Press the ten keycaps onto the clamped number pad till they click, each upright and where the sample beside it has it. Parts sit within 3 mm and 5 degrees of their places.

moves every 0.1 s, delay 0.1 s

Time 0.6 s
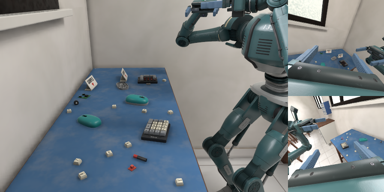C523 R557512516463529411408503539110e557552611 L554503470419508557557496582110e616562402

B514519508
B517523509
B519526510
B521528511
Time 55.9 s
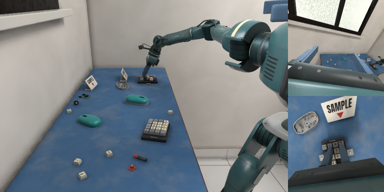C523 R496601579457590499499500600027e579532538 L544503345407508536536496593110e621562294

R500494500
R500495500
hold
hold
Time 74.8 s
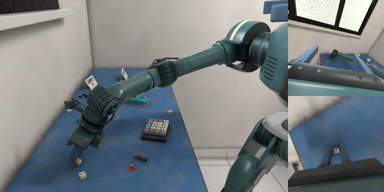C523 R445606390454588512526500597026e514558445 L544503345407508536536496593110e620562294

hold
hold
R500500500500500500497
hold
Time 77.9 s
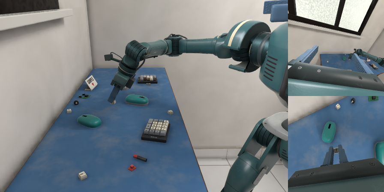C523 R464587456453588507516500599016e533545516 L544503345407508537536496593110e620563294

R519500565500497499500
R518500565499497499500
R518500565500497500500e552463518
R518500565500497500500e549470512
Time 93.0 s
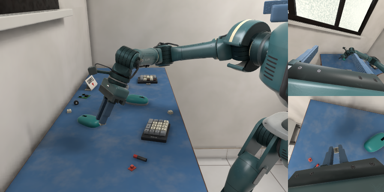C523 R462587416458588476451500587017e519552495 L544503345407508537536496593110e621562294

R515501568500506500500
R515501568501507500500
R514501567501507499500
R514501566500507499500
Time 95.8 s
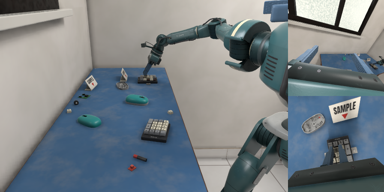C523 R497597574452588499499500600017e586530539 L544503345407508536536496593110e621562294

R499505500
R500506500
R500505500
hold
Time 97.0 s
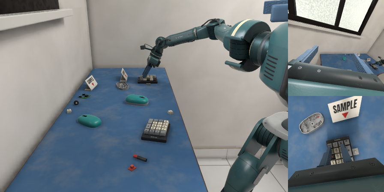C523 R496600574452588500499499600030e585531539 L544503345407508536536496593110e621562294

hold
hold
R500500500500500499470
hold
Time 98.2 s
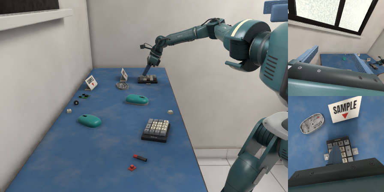C523 R496599574453588500499499600000e585530539 L544503345407508536536496593110e621562294

R500505500
R500504500
R500503500
hold
hold
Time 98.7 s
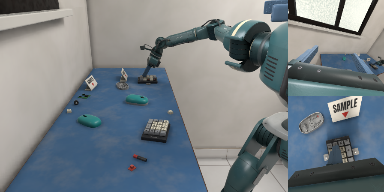C523 R496601574452588500499499600000e585532539 L545503345407508536536496593110e621562294

R499496499500500500536
R497488496
R490477488
R482470477499500501500
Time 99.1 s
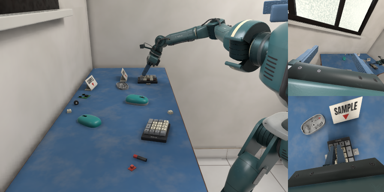C523 R495599573452588500500499600008e585531539 L544503345407508536536496593110e621562294

R471473464
R464481455500500502500e484490498
R460491450
R459496450500500503500
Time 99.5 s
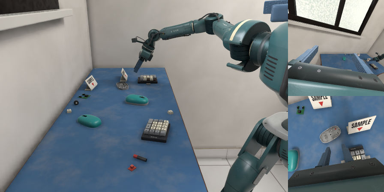C523 R482587557450587500500500600036e581525538 L544503345407508536536496593110e621562294

R459500449500499503500
R459500448500499503500
R459500448500500503500e466511493
R459500449499500503500
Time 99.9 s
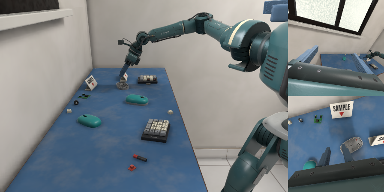C523 R464587535447585500499499600036e568524535 L544503345407508536536496593110e621562294

R459499449499500503500
R460500450500500502500
R459500449500500503500
R459500449500500503500
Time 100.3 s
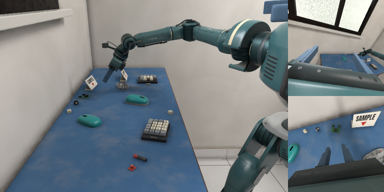C523 R449587516445583499499500600036e552532530 L544503345407508536536496593110e621562294

R459499449500500503500
R460499449500500503500
R460501449
R461505451500500502500
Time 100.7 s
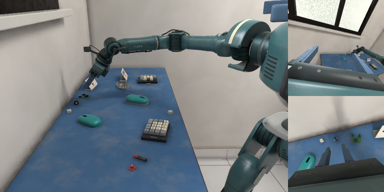C523 R429587491442581499499501600036e534542518 L544503345407508536536496593110e621562294

R467515459
R476526470501500502500
R487526484
R495520495
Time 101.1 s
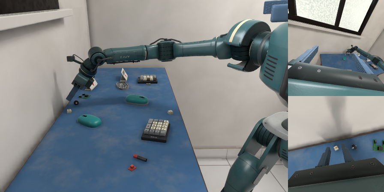C523 R417594475440580499499500600036e521549500 L544503345407508536536496593110e621562294

R499510501500500501500
hold
hold
hold
hold
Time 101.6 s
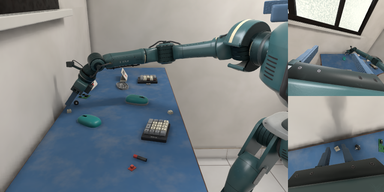C523 R416598475440580499499500600036e521551498 L544503345407508536536496593110e621562294

R499502500500496500497
R498505499500492499509
R496509499500486498497
R495511498500482498500
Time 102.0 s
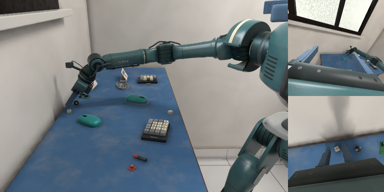C523 R416599475440580496493500600035e520552498 L544503345407508536536496593110e621562294

R496511499500482499497
R497509499500486499500
R498508500501492499497
R499507499
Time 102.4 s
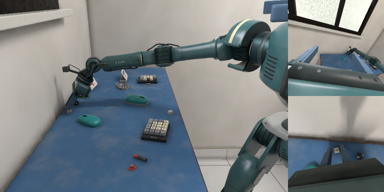C523 R414604474445582481468501595024e519553493 L544503345407508536536496593110e621562294

R500506500
R500504501500500500497
R500502500
R500501500500500500497
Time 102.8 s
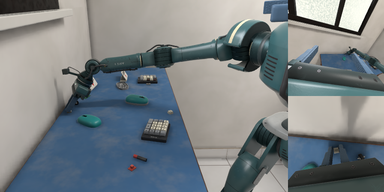C523 R414606474446582481467500594021e518554492 L544503345407508536536496593110e621562294

R500500500
R500500500500500500497
hold
hold
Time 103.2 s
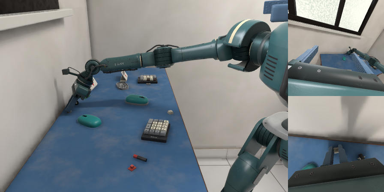C523 R414606474446582481467500594016e518554492 L544503345407508536536496593110e621562294

hold
R501493500
R502484501500499500500
R507470503500496500500
R515460505500492500500
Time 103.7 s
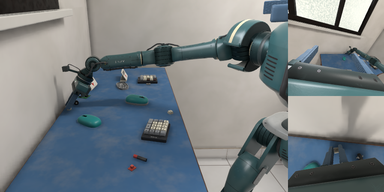C523 R415602474446582480466500594016e518553493 L544503345407508536536496593110e621562294

R531461511500487500500
R546471517499482500500
R557484521499480500500
R561495521500479500500
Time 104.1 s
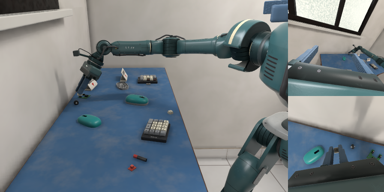C523 R429587480450581469447500585016e527547510 L544503345407508537536496593110e621562294

R563500521500478499500
R563500522499479499500e545464533
R558500521499483499500e542468524
R550500518499488499500
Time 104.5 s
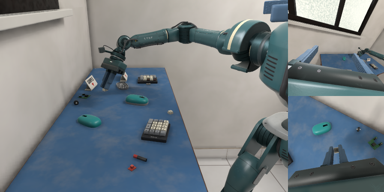C523 R452586487460582458427499568016e547534527 L544503345407508536536496593110e621562294

R535501512500493499500
R522501508500496500500
R510501504
R503500502
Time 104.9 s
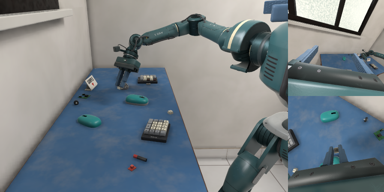C523 R469586493465581454419498558016e559525533 L544503345407508536536496593110e621562294

hold
hold
B498498500
B493493500
B486486500
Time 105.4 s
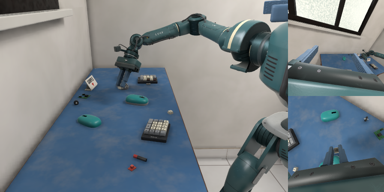C523 R469586494465581453419499558016e560525533 L544503345407508536536496593110e621562294

B479479500
B473473501
B469469501
B466467500
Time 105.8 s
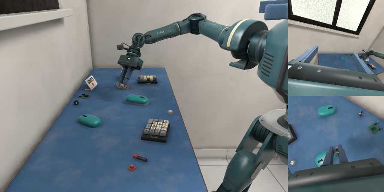C523 R472586505466582453419499558016e562525544 L547503356407508536536496593110e624562305

B466467500
B468468501
B472471501
B476476500
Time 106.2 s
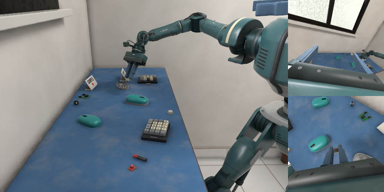C523 R477586524466581453419499558016e567525564 L553503376407508536536496593110e629562325

B482482500
B489489500
hold
hold
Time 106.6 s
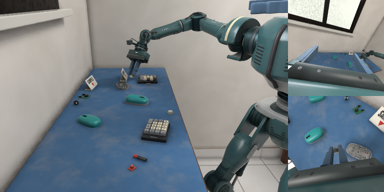C523 R480586536465581453419499558016e570525575 L556503388407508536536496593110e632562336

hold
hold
hold
hold
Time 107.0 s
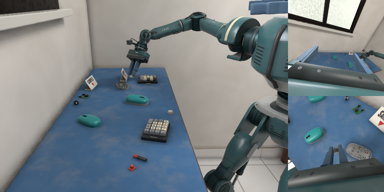C523 R480586535466581453419499558016e570525575 L555503387407508536536496593110e632562336

hold
R504500504
R509500510500499500500
R518499520500495500500
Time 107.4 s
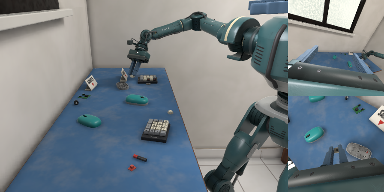C523 R481587536466581453418499558016e571525575 L555503387407508536536496593110e632562336

R526500528500489500500
R533500536500481500500
R538501541500475500500
R541505543500472500500
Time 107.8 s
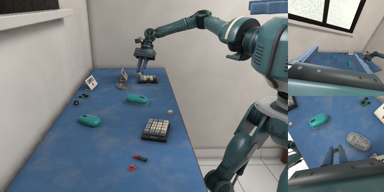C523 R493586549476582447408498540016e577523577 L556503387407508536536496593110e632562336

R540509541500472499500
R534515535500477499500
R527519528500483499500
R517518518500490499500
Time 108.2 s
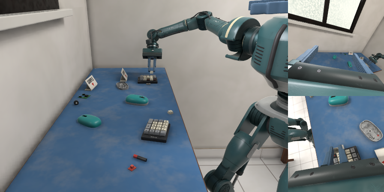C523 R507590564494581442400498508016e580524578 L555503387407508536536496593110e632562336

R508514509501496500500
R503508503501499500500
hold
hold
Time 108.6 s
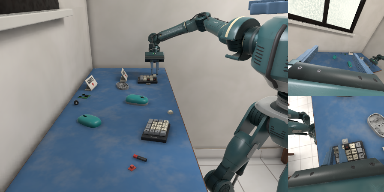C523 R512596569499582442400499499016e578526578 L555503387407508536536496593110e632562336

R500503497500499500500
R500507495500498500500e499504500
R500508496e500504500
R500506499e499503500
R500505500
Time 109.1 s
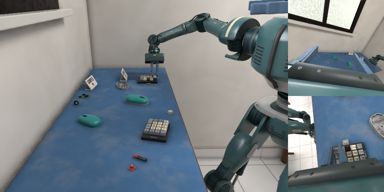C523 R512598568501582442400499497016e578527578 L555503387407508536536496593110e632562336

R500505500
hold
R500501501500500500507
hold
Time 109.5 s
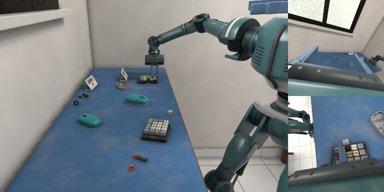C523 R512600568501582442400499497016e577527578 L555503387407508536536496593110e632562336

hold
hold
R500499499500500500507
R500496500
